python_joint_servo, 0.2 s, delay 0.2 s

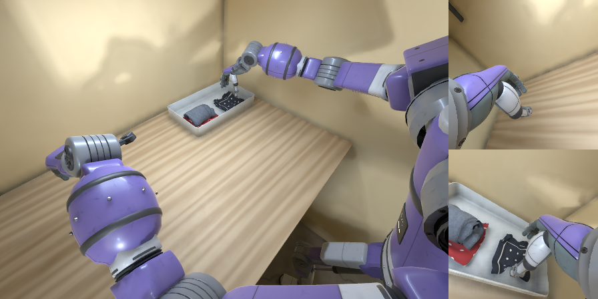R joints 79 50 -44 61 44 -58 31, 643 -471 102, 2 -1 -100, 91 -42 2, 82, tips 15 -2 125, 21 95 126, 4 95 126, -12 96 122. L joints 83 26 -43 73 24 -63 34, 728 194 175, 26 1 -97, -96 -5 -26, 35, tips 15 -22 124, 21 -72 125, 4 -72 125, -12 -72 121. Torso joints 440. Base. Camera 275 307 596, 31 -62 -72, -89 -46 2
right.servo_j([1.376, 0.873, -0.772, 1.061, 0.770, -1.021, 0.539])
right.gripper.move(0.082)
right.move_thumb(0.015, -0.002, 0.125)
right.move_index(0.021, 0.095, 0.126)
right.move_middle(0.004, 0.095, 0.126)
right.move_ring(-0.012, 0.096, 0.122)
left.servo_j([1.441, 0.457, -0.744, 1.268, 0.418, -1.091, 0.592])
left.gripper.move(0.035)
left.move_thumb(0.015, -0.022, 0.124)
left.move_index(0.021, -0.072, 0.125)
left.move_middle(0.004, -0.072, 0.125)
left.move_ring(-0.012, -0.072, 0.121)
torso.move(0.440)
base.move(0.000, 0.000, 0.000)

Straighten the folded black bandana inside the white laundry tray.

right.servo_j([1.256, 1.046, -0.772, 1.566, 0.586, -1.253, 1.032])
right.move_thumb(0.015, -0.001, 0.125)
right.move_middle(0.004, 0.095, 0.125)
left.servo_j([1.440, 0.456, -0.745, 1.266, 0.418, -1.090, 0.592])
